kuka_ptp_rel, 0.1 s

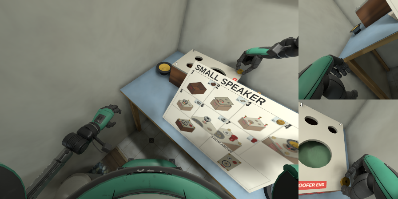R joints 110 78 -115 86 101 -43 -13, 546 -458 156, -1 -1 -100, 96 28 -1, 11, tips 13 28 125, 17 62 125, 6 44 72, -10 41 65, -21 40 59. L joints -31 33 -7 128 14 -22 7, 369 166 -6, 39 -15 -91, -84 35 -41, 46, tips 15 -17 124, 21 -77 125, 4 -77 125, -13 -77 121, -27 -79 109. Torso joints 264. Base. Head 0 50. Camera 122 -10 528, 56 1 -83, 0 -100 -1

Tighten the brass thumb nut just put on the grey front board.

R: GRIP(11.6)
R: SET_thumb({thumb_x -1.3, thumb_y -7.3, thumb_z 1.5})
R: SET_index({index_x -0.9, index_y 7.0, index_z 1.5})
L: GRIP(45.8)
